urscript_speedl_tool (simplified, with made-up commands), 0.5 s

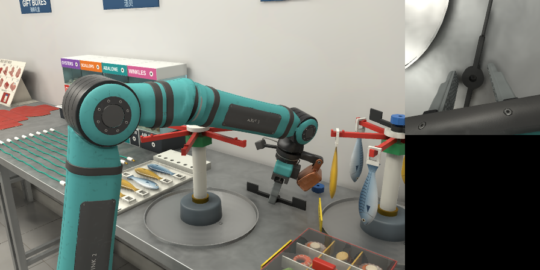R 195 513 990, -25 97 8, 30 0 95, 46. Base. Camera 528, -1 31 95, 100 3 0

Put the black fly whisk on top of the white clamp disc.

speedl(in_tool([0.009, 0.001, -0.029, 0.00, 0.00, 0.00]), a=5)
rq_move(211)
set_base([0.000, 0.000, 0.000])
